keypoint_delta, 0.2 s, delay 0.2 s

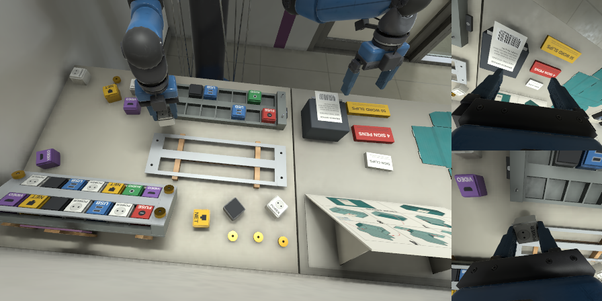R -142 545 353, 0 100 -1, 98 0 19, 44. L 415 473 418, 12 97 -21, 98 -8 18, 94. Base. Camera 644, 5 91 41, 100 -6 0

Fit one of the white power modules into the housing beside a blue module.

R592500532530501473471500531 L500500500500500500500500500
